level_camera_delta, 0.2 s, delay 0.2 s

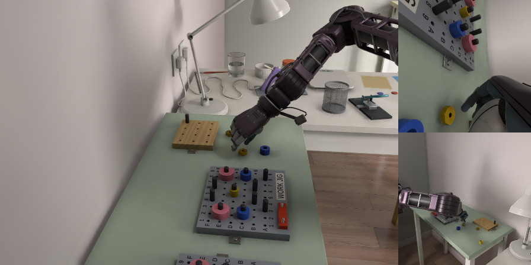R 98 510 891, -29 88 37, -76 2 -65, 21, tips 12 16 104, 13 62 105, 5 37 62, -8 33 55, -17 33 50. Base. Camera 538, -1 47 88, 100 3 0

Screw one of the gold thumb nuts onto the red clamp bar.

R499491498473496476499t500500500i500500500m500500500r500500499l500500500 B500500500
